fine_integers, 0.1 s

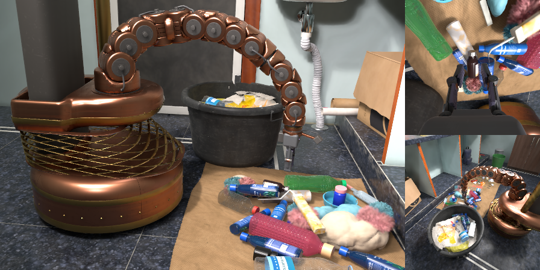R 677 38 172, 0 0 -100, -26 -97 0, 37. Camera 498 -1346 808, -10 93 -36, 99 11 2
67669,3788,17201,-31133,4064,8,3674

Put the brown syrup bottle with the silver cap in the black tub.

67701,3791,13604,-31124,4076,-40,3677
